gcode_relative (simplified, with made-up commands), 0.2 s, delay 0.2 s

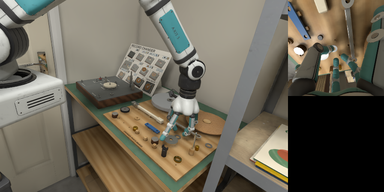R 440 -419 46, 0 -2 -100, 1 -100 2, 30, tips 0 -23 147, 113 -36 129, 13 19 147, -13 19 147, -110 -36 132. Base. Camera -137 -542 436, 81 43 -41, 50 -86 8

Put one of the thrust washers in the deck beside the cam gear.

G91 G1 X0.0 Y0.0 Z0.0 A0.0 B0.0 C0.0 S29.6
